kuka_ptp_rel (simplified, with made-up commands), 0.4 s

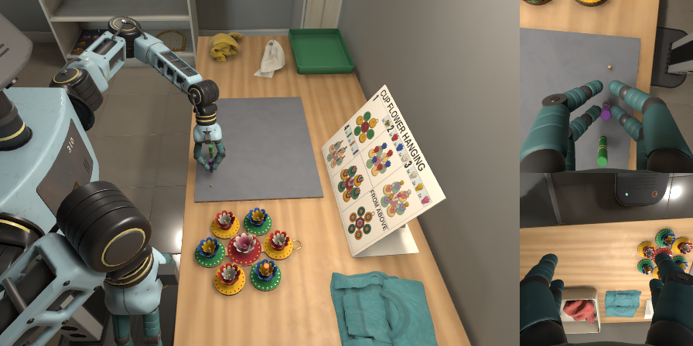R joints 156 66 -119 110 -55 112 134, 352 -300 363, 0 0 -100, 0 100 0, 112, tips 19 -66 131, 19 66 131, -19 66 131, -19 -66 131. L joints 100 84 -114 125 -81 62 -137, 377 248 64, 4 -37 -93, -99 -12 0, 6, tips 19 10 131, 19 -12 131, -19 -14 132, -19 13 132. Torso joints 650. Base. Camera 491 -485 881, 4 65 -76, 100 -2 3

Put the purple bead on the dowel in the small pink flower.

L: PTP_REL {A1 1.27, A2 0.62, A3 1.47, A4 0.67, A5 1.27, A6 2.26, A7 0.47}
L: GRIP(0.0)
L: SET_thumb({thumb_x 0.0, thumb_y -3.3, thumb_z -0.5})
L: SET_index({index_x 0.0, index_y 4.3, index_z 0.0})
L: SET_middle({middle_x 0.0, middle_y -1.3, middle_z -0.6})
L: SET_ring({ring_x 0.0, ring_y 1.5, ring_z -0.6})
